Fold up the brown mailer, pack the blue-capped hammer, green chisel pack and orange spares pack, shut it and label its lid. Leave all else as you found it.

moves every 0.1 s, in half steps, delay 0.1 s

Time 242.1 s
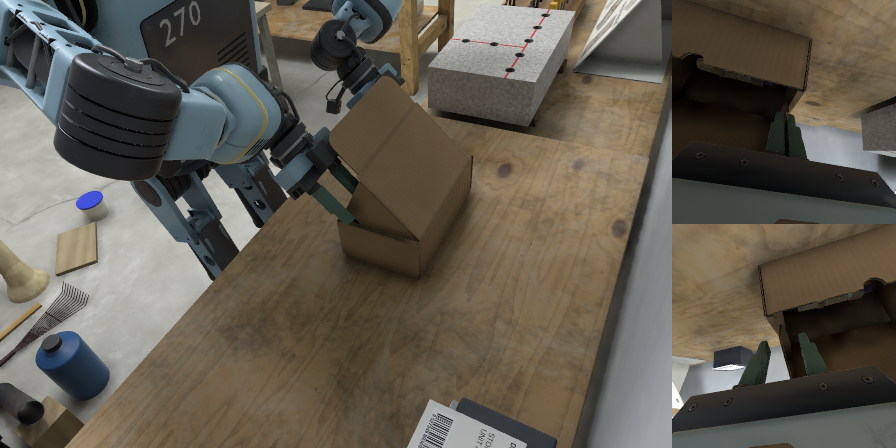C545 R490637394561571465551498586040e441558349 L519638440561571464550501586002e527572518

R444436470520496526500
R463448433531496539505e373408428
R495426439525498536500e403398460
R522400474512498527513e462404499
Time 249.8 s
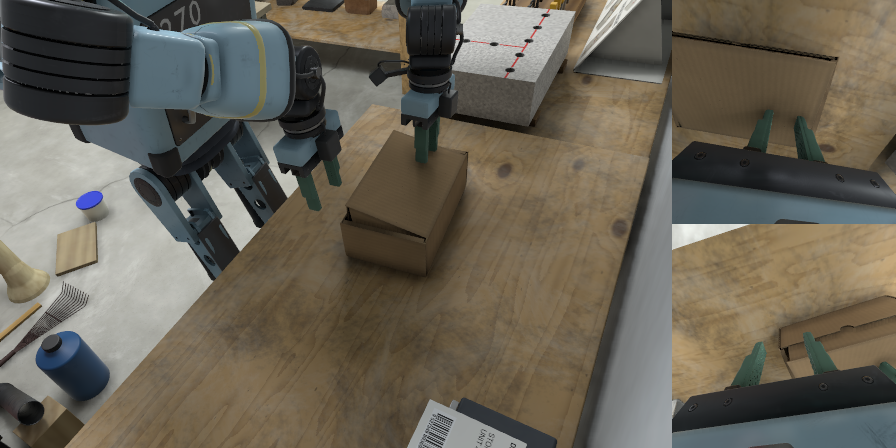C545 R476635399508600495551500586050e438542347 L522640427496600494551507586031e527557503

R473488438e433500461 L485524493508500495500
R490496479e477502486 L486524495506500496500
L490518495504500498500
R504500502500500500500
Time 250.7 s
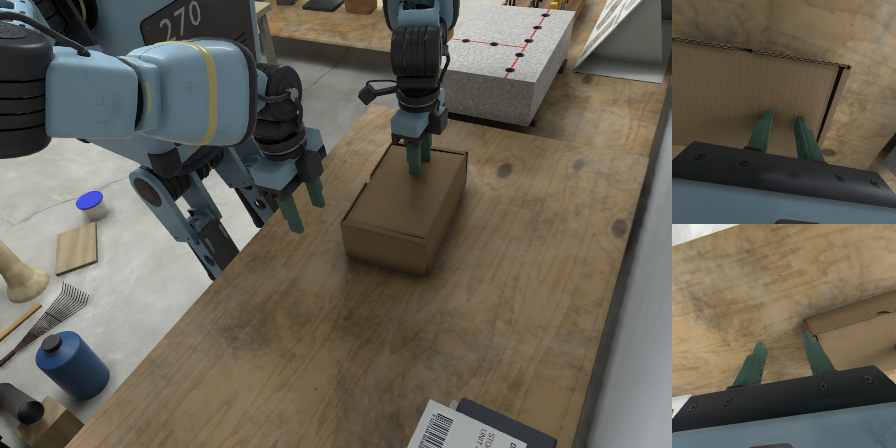C545 R471634388507600496551500586050e424541338 L520644426501600500551499586031e525559496

R500494454468462501500e504498502 L536426507500484502505
R502492446462454501500e502502500 L566418497498486500500
R506498444462454501497e498512498 L577444488500494502500
R513502433462456501500e491524491 L553474490
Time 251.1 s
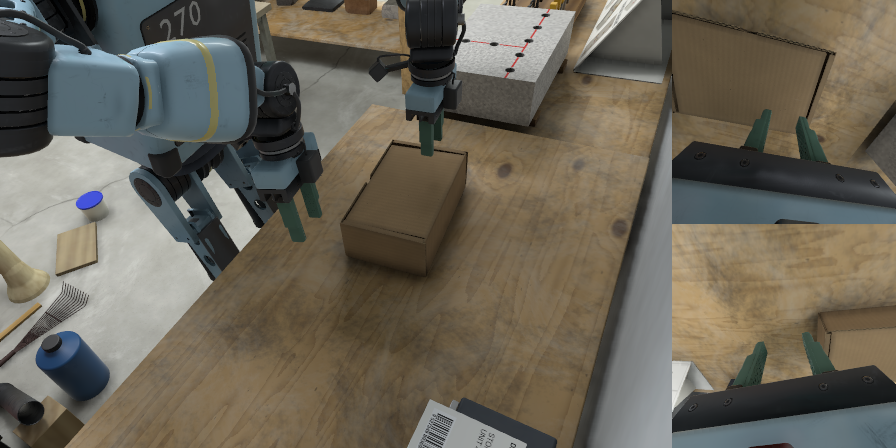C545 R472633379511596476526521594050e424542338 L530631426500600500543500590036e526553498

R522502420462456499495e481524488 L521488494
R529510410464456501500e473534484
R536510403462456501497e465538483
R540514397462456499500e459544483
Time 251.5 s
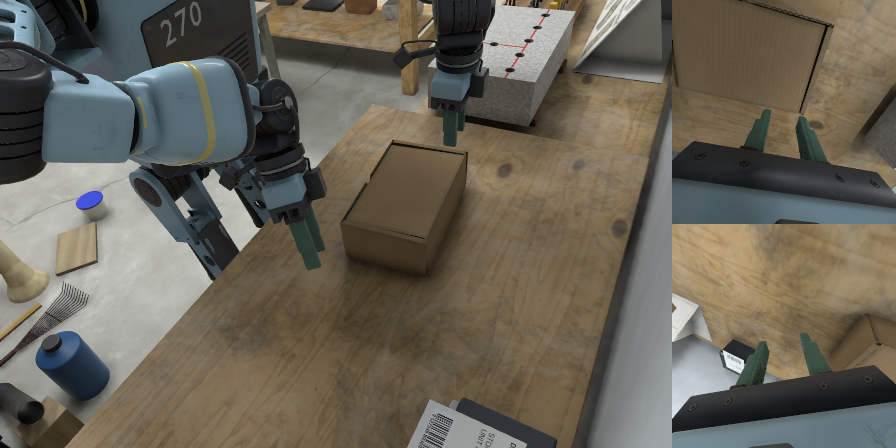C545 R477634361522587456494546588042e419549335 L534629425500600500543500590036e526552498

R547516391462456499496e461536485
R547518389462456501500e465534489
R549516390462454499496e465530491
R549516390462454499500e465534491
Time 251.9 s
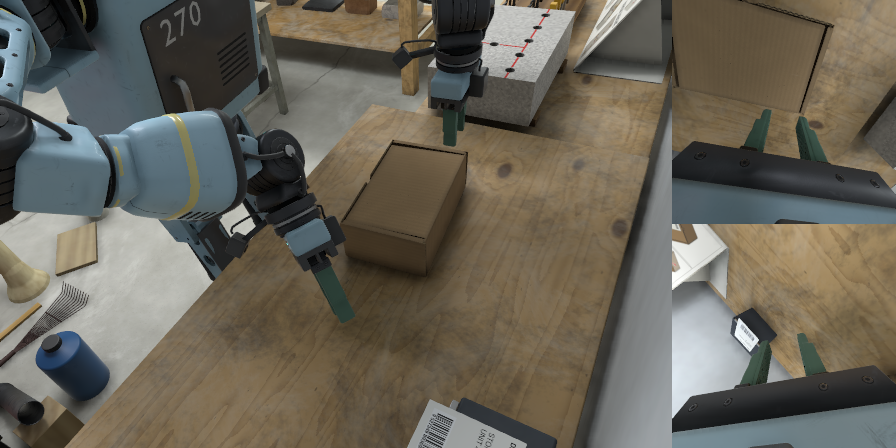C545 R488637337539572443467569565034e411556332 L534629425500600500543500590036e526552498

R549522393464456501500e474534494
R548536401470462500500e498534502
R547548417476470498500e517534509
R530536454488484499500
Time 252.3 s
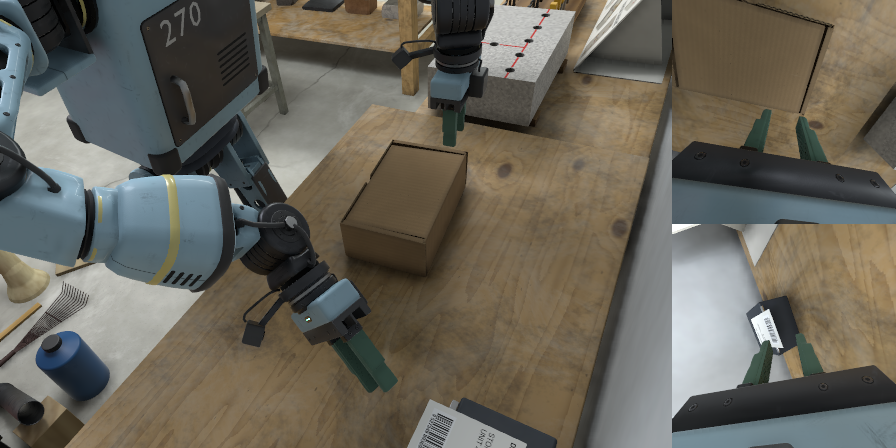C545 R498643315556558441452581534034e410563333 L534629425500600500543500590036e526552498

R509514487
R502500500500498498500
hold
hold
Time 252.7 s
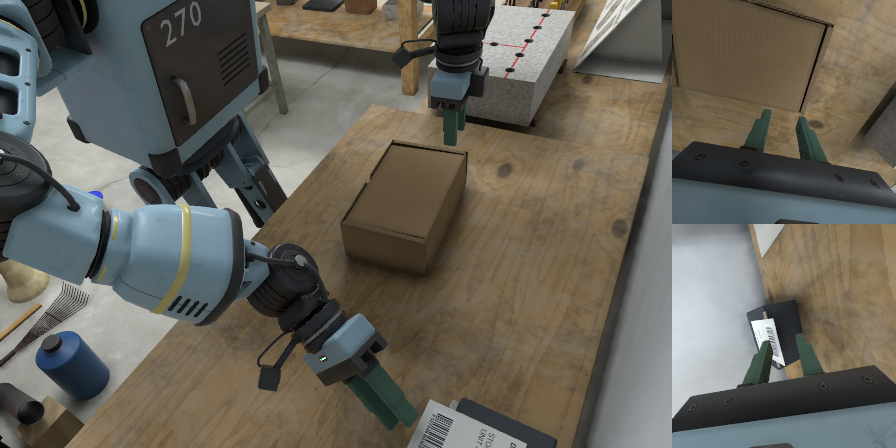C545 R501646311559556442450582528034e410565333 L534629425500600500543500590036e526552498

hold
hold
hold
R523500490
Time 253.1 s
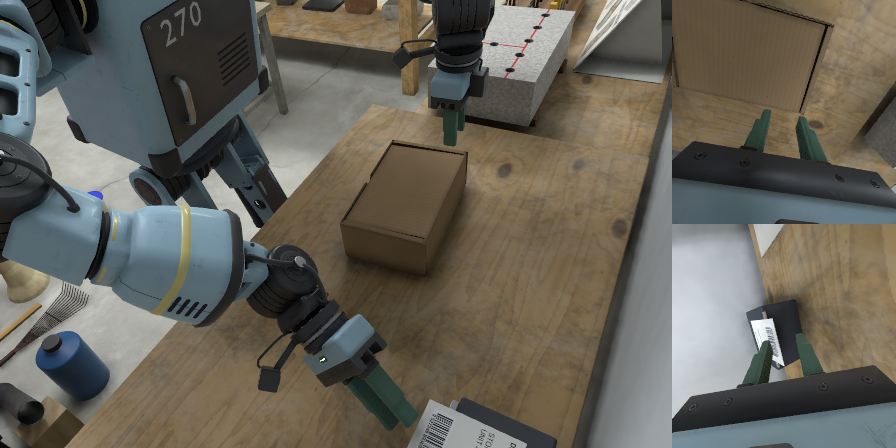C545 R501647311559556442451582528034e410565333 L534629425500600500543500590036e526552498

R542498479500500500492
R538494481
R519488489500500500488
R508482497
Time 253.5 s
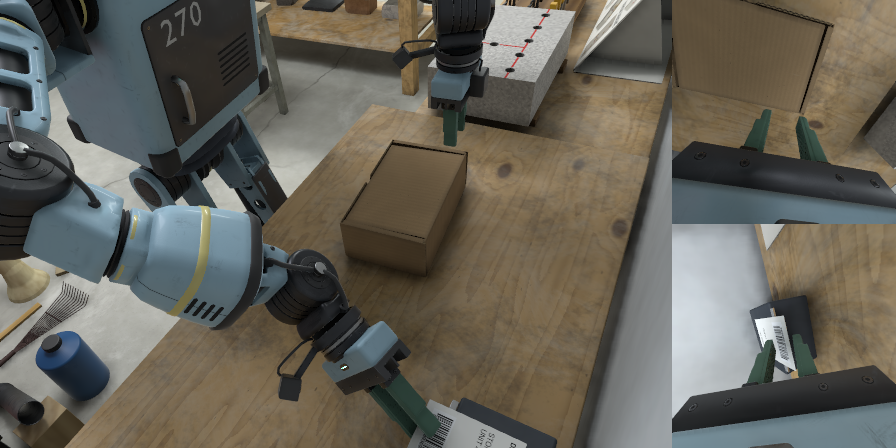C545 R508645308559556442450582528014e415565335 L535629425500600500543500590036e526552498

R504482496
hold
R502498500
R500500500500502500486
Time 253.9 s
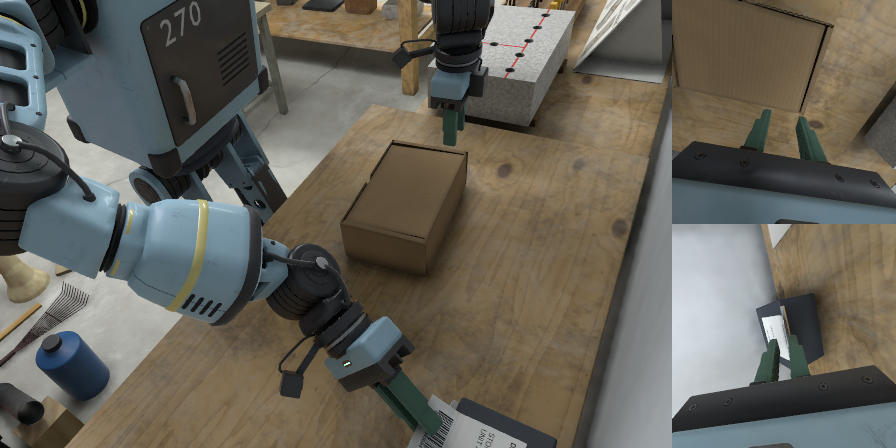C545 R508643307559556442451582528014e415564334 L534629425500600500543500590036e526552498

R500500500
hold
hold
hold
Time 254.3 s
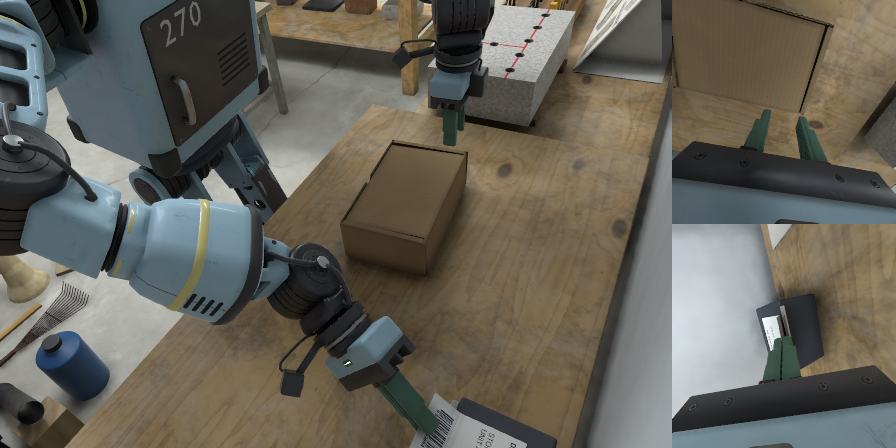C545 R508643307559556441451582528000e415564334 L534629425500600500543500590036e526552498

R500500500502500500500
hold
hold
hold
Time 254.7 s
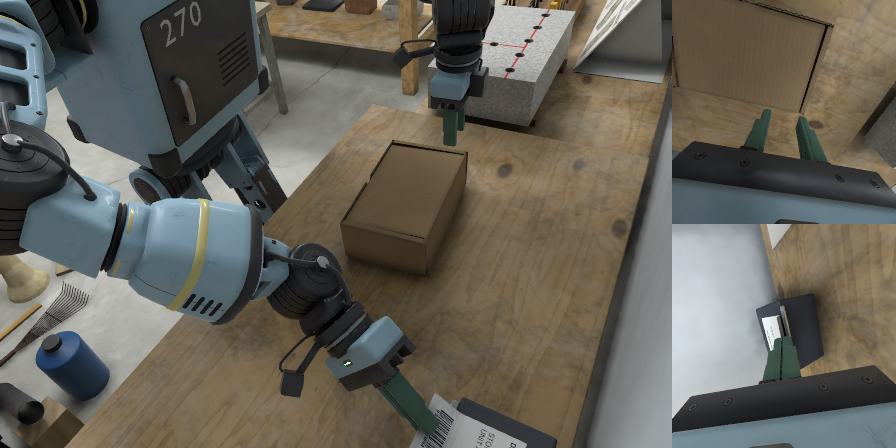C545 R508643307559556442450582529000e415563334 L534629425500600500543500590036e526552498

R498448506
R493400517500498500500
R474406548
R451448584500496500500
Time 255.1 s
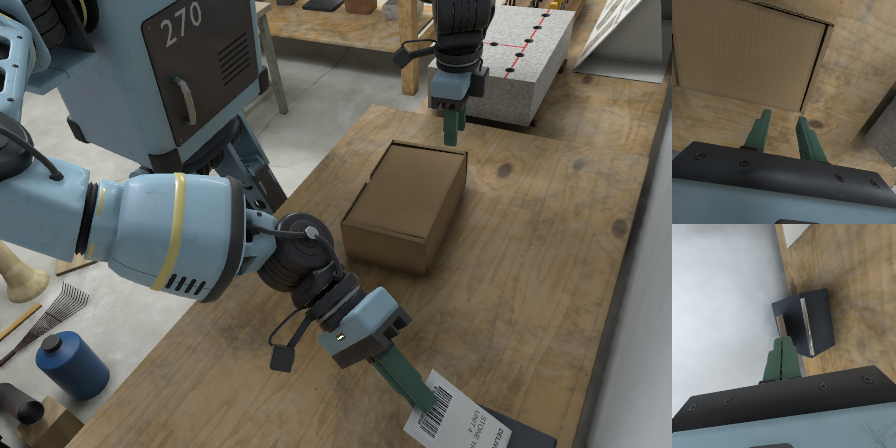C545 R506628312559556442450582528000e409555331 L534629425500600500543500590036e526552498

R442474604500494500500
R441484610500494500500
R443492614500494500500
R447494616500496500500
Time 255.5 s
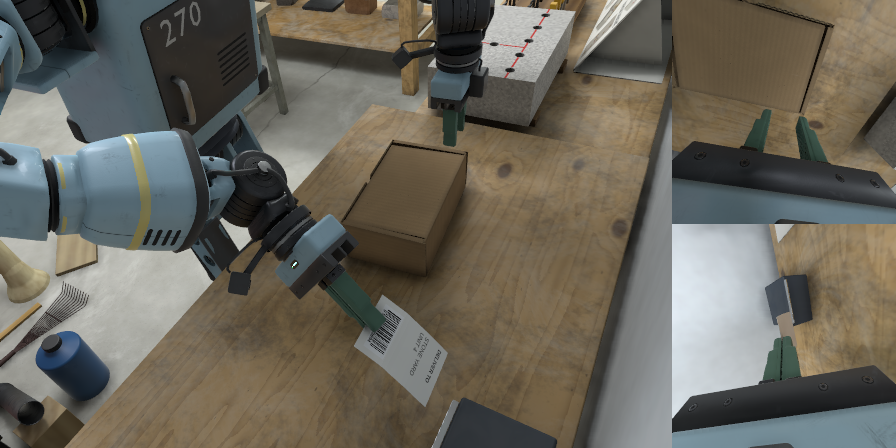C545 R493624336562556445449582526000e401555330 L534629425500600500543500590036e526552498

R460494621500496500500e531512509
R478496625500496500500e565516517
R502498627e594524529
R520504626e613532545
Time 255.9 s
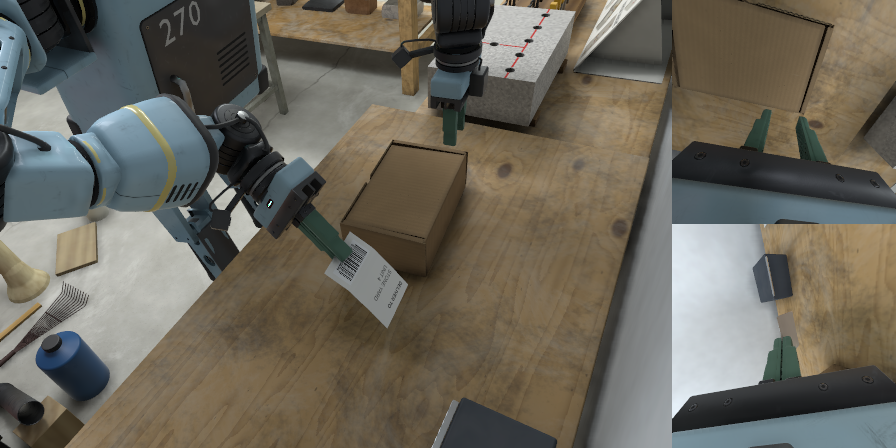C545 R488623363564556447449582525000e414559333 L534629425500600500543500590036e526552498

R537502621e620532560
R545504620500498502500e623526574
R551504618e616524583
R555502617e601526592
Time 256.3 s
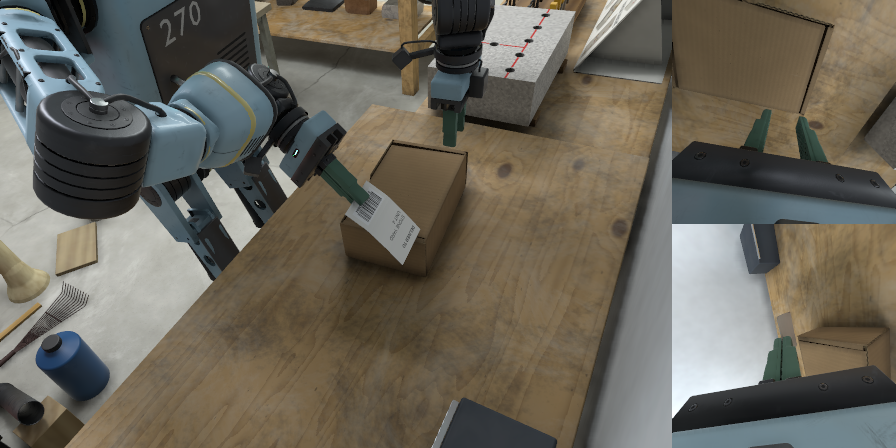C545 R495623386564556447448582524000e433564344 L534629425500600500543500590036e526552498

R553504615e587528597
R550504606e571526594
R529502566
R510500523
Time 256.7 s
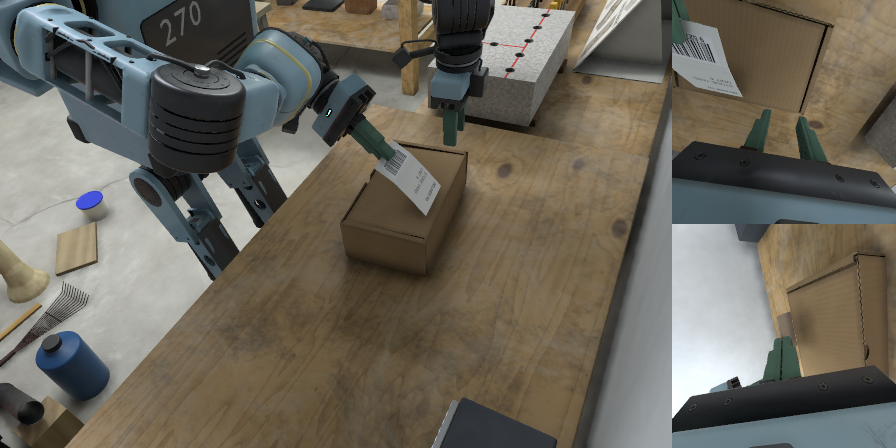C545 R506624410563556447448582524000e454570367 L534629425500600500543500590036e526552498

R500500500
hold
hold
hold
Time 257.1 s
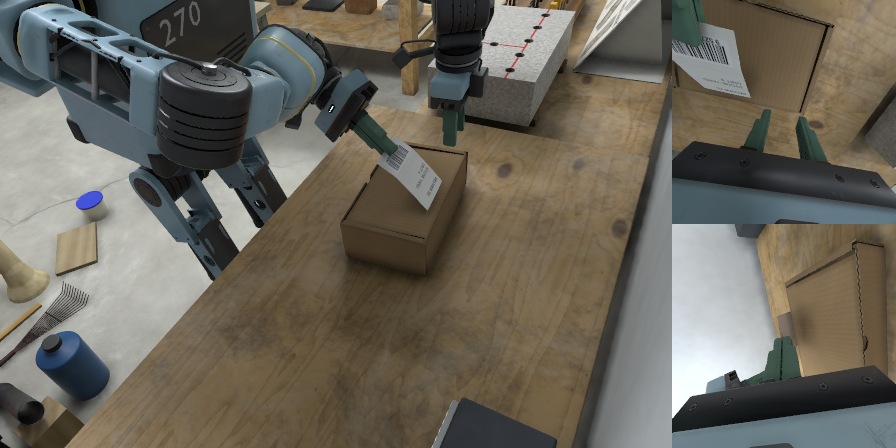C545 R506624410564556447448582525000e454570367 L534629425500600500543500590036e526552498

R500518500 L483510463
R498534500 L464522427
R492540501 L450532416
R484536505 L452534424e460524423
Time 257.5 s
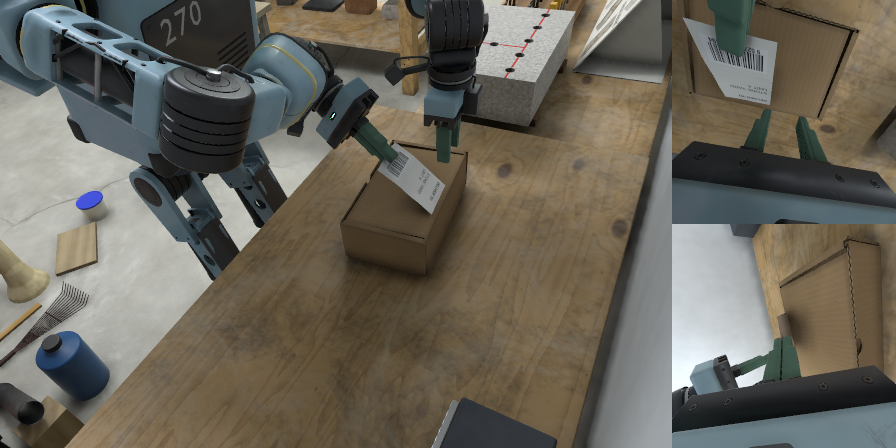C545 R506629410564556447448582525000e454574368 L528633413500600500543500590036e521557486

R479534510 L454548450e464526443
R479532512 L462558475e476532468
R483536511 L477550490
R487536507500502500514 L492534497500498500500
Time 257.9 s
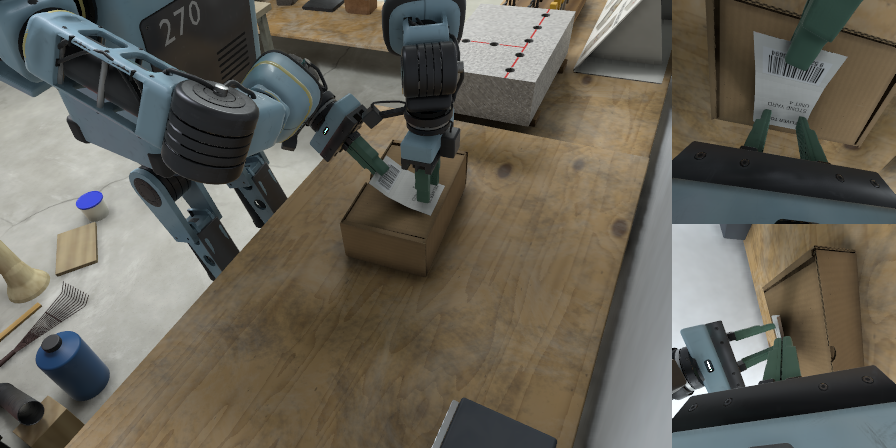C545 R501637413564556447448582524000e453579370 L520644405500600500543500590036e515563477

R494520502
R496508500 L500514500
hold
R498496500500500500506
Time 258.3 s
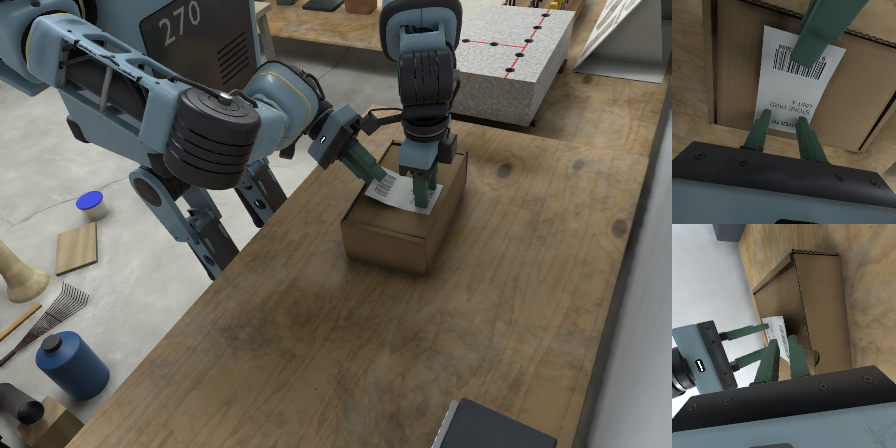C545 R500640413564556447448582525014e453581371 L520644405501600500542499591036e515563477

R474478504e502490496
R448462502500500500517 L500512500
R438464473 L498498500
R438474441500500500519 L492482503
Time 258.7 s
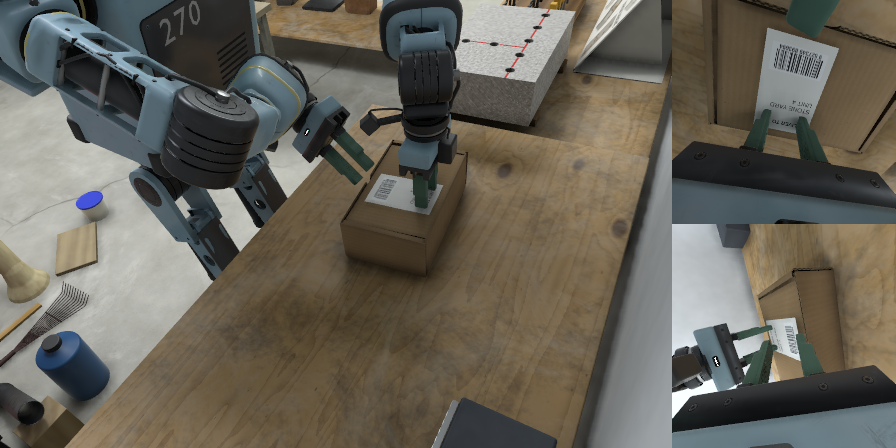C545 R491634412564556447448582525037e451579367 L520644405500600500542499591036e515563477

R440478425e455470430 L469478516
R438478425498500500519e449464432 L450488526
R438480427e443466433 L458510523
R443482433e441470439 L481522509
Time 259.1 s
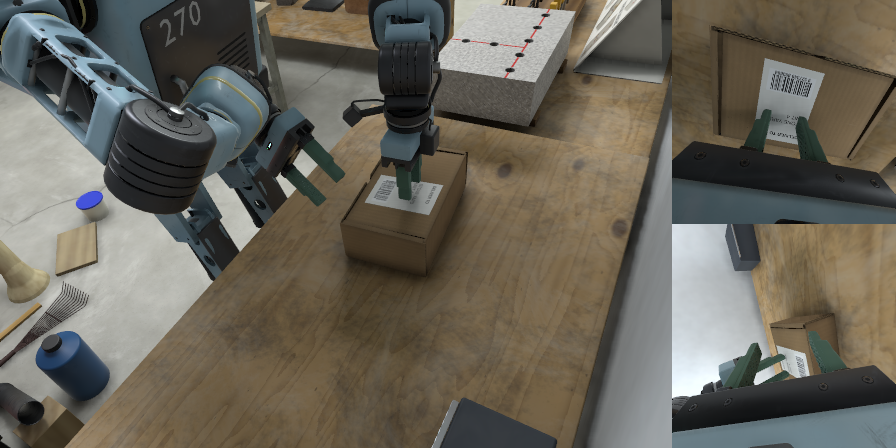C545 R477629396564556447448582524070e440572351 L512642409500600500543500591036e518560481

R465490457e463482463 L498530502
L500524500
L500502502
L492482505
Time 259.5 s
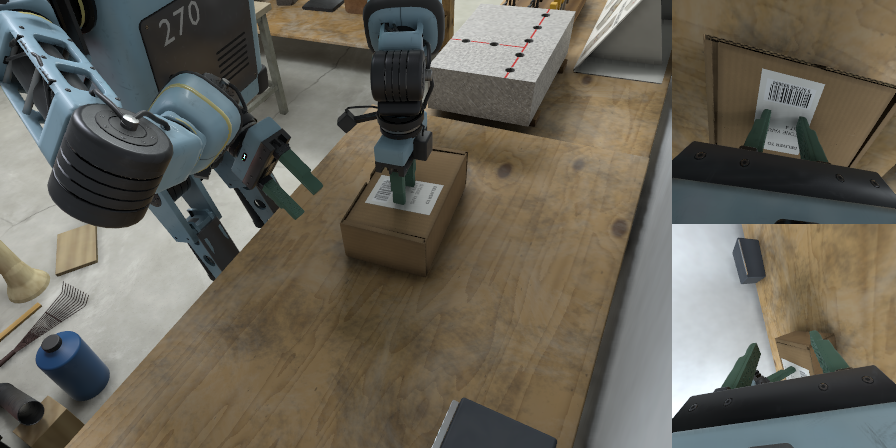C545 R473628390564556447448582524070e435570347 L512644409500600500542500591036e518562480

L467478515
L446486526e509478513
L456510523
L481524511
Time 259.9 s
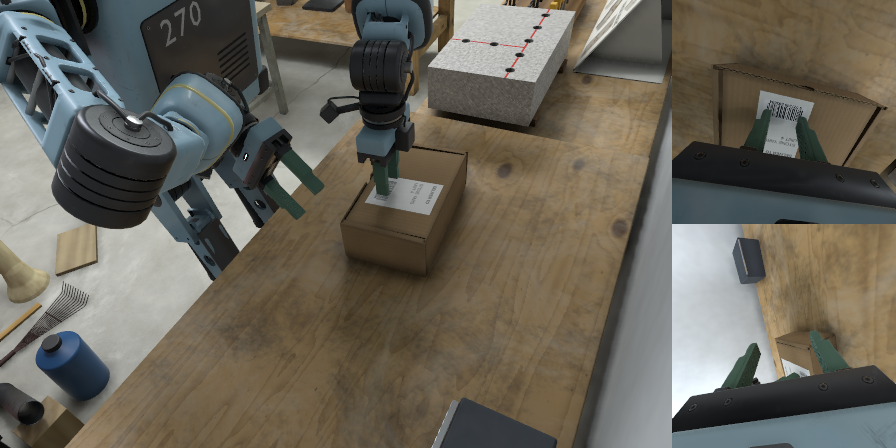C545 R473628390564556447448582524070e435570347 L503642413500600500543500591036e519558482

L496530502
L500524500
L500502500
L502480504500502500507
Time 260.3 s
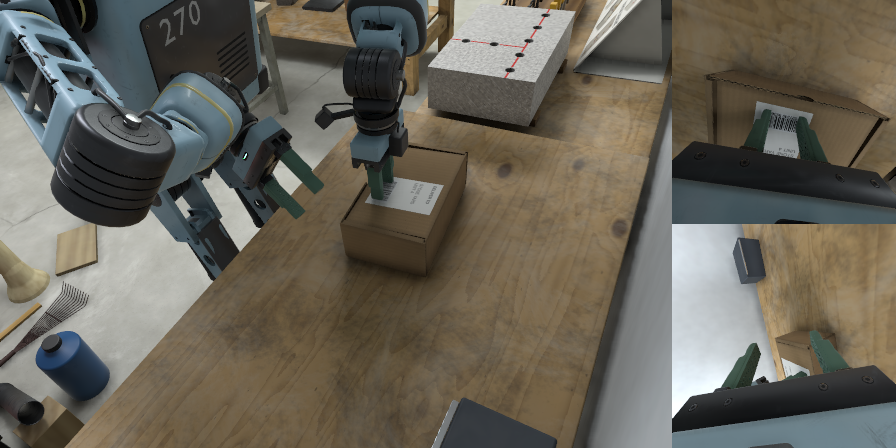C545 R473628390564556447448582524070e435570347 L503645414500600500542500591036e519560482

L507446519
L513422539500500500521e524444546
L519438570e531448569
L527462592500500500517e535462591
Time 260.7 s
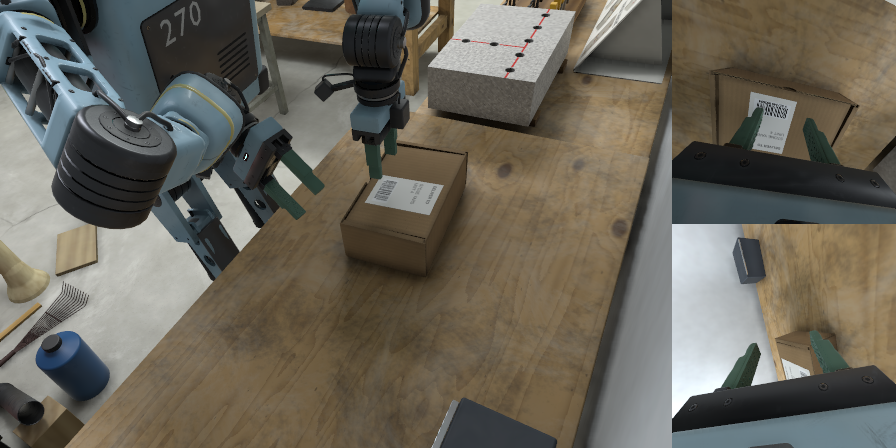C545 R473628390564556447448582524070e435570347 L505632422501600500543500590059e524551492

L530476605e532472603
L530474605500500500517e524474606
L530474605e516476608
L526478598e508480601
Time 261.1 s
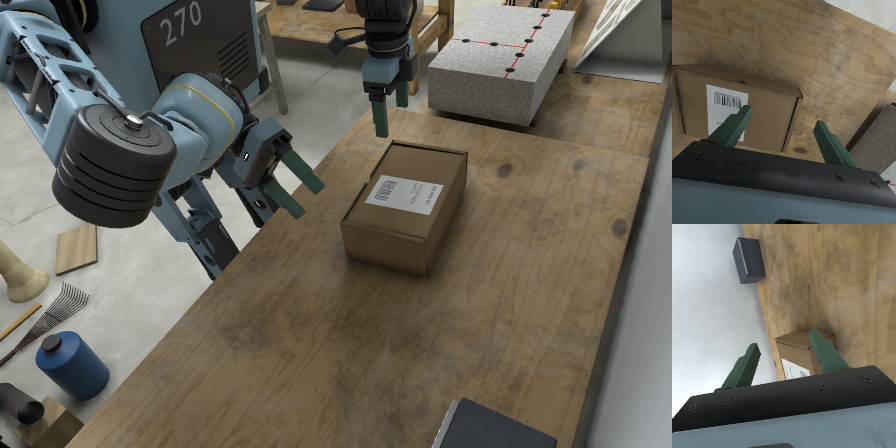C545 R473628390564556447448582524070e435570347 L511626445501600499543501590090e529545515

L515486559
L506496521
hold
hold
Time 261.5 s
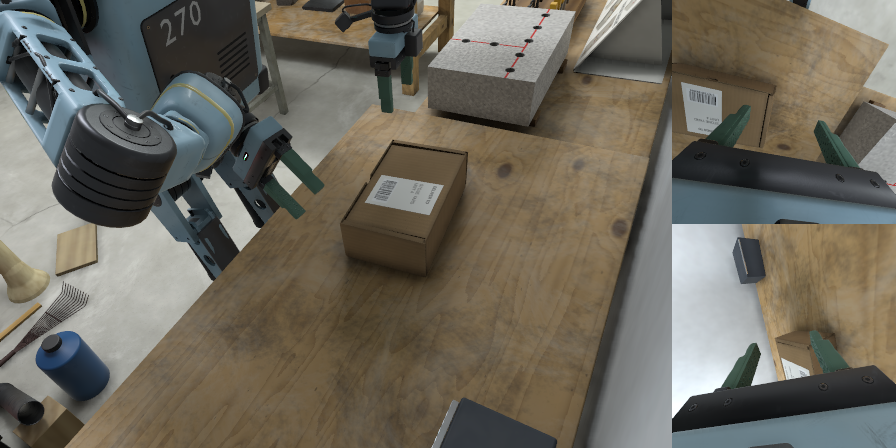C545 R473628390564556447448582524070e435570347 L513624453500600499543500590090e530543523

hold
L500500500
hold
hold
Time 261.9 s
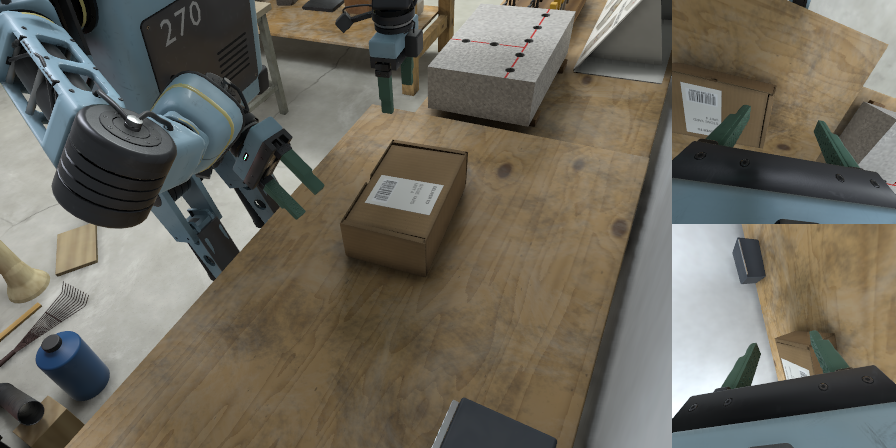C545 R473628390564556447448582524070e435570347 L513624453500600500543500590090e530543523

hold
hold
hold
hold
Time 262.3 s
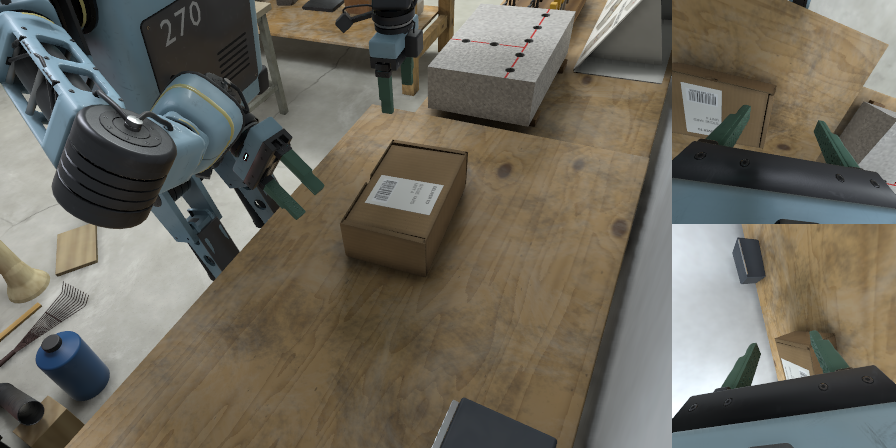C545 R473628390564556447448582524070e435570347 L513624453500600500543500590090e530543523

hold
hold
hold
hold
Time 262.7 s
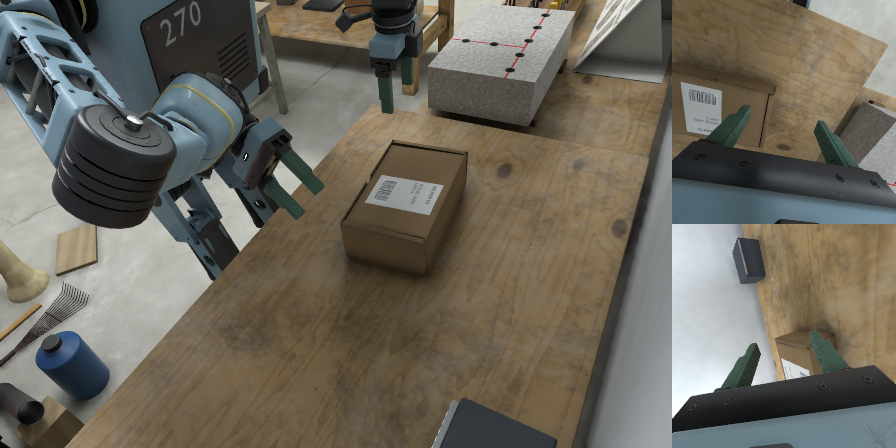C545 R473628390564556447448582524070e435570347 L513624453500600500543500590090e530543523

done
